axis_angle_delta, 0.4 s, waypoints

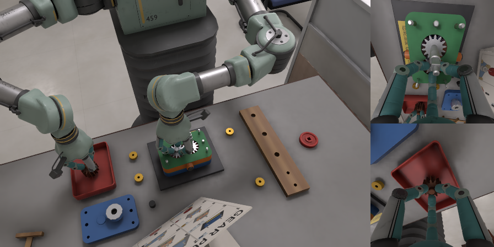R 401 -348 56, 0 0 -100, -87 -49 0, 17, tips 0 -18 146, 15 7 146, -14 7 146. L 449 -87 74, 0 0 -100, 84 55 0, 16, tips 0 17 145, 13 -7 145, -13 -7 145. Base. Camera 864 -162 763, -57 15 -80, 31 95 -5

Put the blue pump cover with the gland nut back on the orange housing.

right position: 3.5 1.2 4.0; rotation: 0.01 0.01 -1.00 9.4; gripper: 5.7; thumb: 0.0 -1.9 0.0; index: 1.7 1.1 0.0; middle: -1.7 1.0 0.1
left position: 0.0 0.6 6.0; rotation: 0.12 0.00 -0.99 0.4; gripper: 3.6; thumb: 0.0 1.0 0.1; index: 0.9 -0.6 0.2; middle: -0.9 -0.5 0.1
base: 0.0 0.0 0.0
